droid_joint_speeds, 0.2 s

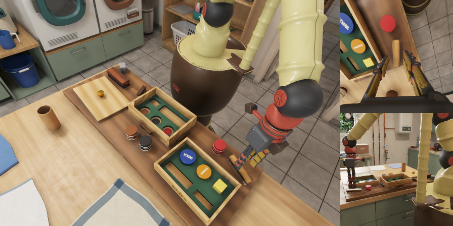R joints -62 19 30 85 0 46 -20, 312 532 975, 0 0 -100, -99 13 0, 42. Torso joints 254. Camera 693 616 1505, -40 -52 -76, -84 53 8

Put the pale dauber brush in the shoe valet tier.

[-0.01, 0.01, 0.01, 0.00, -0.03, -0.02, 0.04, 0.68, 0.000]
